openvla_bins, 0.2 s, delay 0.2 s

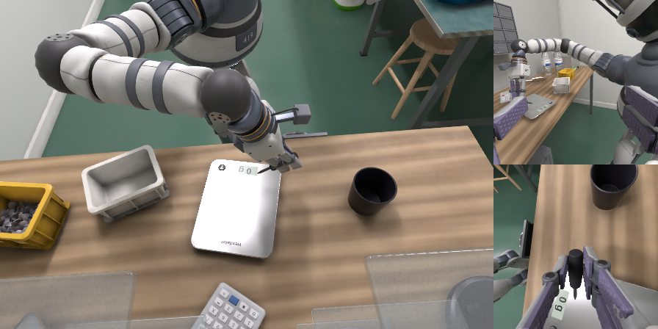R 79 -14 575, 46 33 82, 12 89 -43, 20. L 220 -384 630, -91 40 -12, -40 -73 55, 120. Camera 978, -6 -54 -84

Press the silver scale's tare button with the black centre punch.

110 124 126 129 157 121 0 128 128 128 128 128 128 255
